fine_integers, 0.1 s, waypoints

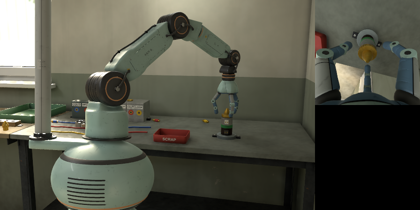R 446 -423 121, 1 0 -100, -23 -97 -1, 82, tips 0 -49 147, 42 25 146, -43 25 146. Base. Camera -1098 -354 422, 97 16 -17, 17 -99 0
44552,-42274,12133,-31152,3668,-91,8218,0,-4886,14654,4248,2480,14648,-4254,2479,14647,0,0,0

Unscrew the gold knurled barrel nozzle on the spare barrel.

44325,-42472,11275,-31126,3569,-264,5258,0,-3217,14657,2877,1662,14652,-2883,1661,14650,4,35,-3
